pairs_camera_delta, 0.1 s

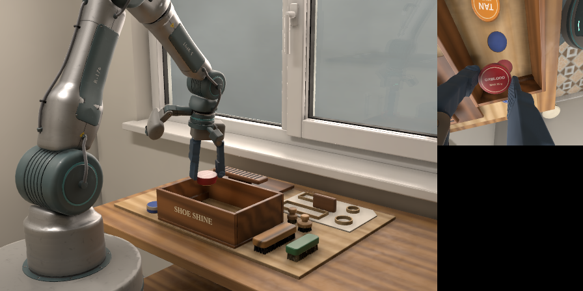R -60 76 1460, -11 95 31, -95 -2 -31, 56. Base. Camera 578, -2 -97 -26

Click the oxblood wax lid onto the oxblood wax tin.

position x=-23 y=+30 z=+20 rotation rx=+1.3 ry=-0.2 rz=+0.8 grip=-9 | base forward=+0 left=+0 turn_left=+0.0
